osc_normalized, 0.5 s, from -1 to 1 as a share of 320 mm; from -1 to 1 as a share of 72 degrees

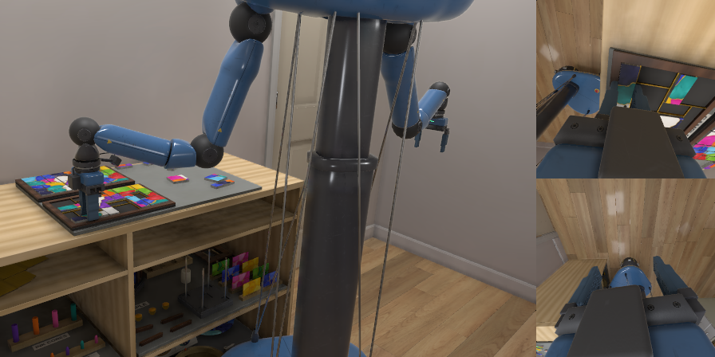R 403 -624 131, 0 0 -100, -78 -62 0, 94. L 45 640 39, 0 0 -100, 87 49 0, 28. Base. Camera -1180 497 532, 92 -26 -30, -25 -97 6

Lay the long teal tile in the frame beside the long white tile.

[0.000, 0.000, 0.000, 0.000, 0.000, 0.000, -1.00, 0.000, 0.000, -0.004, 0.000, 0.000, 0.000, 0.09, 0.000, 0.000, 0.000]
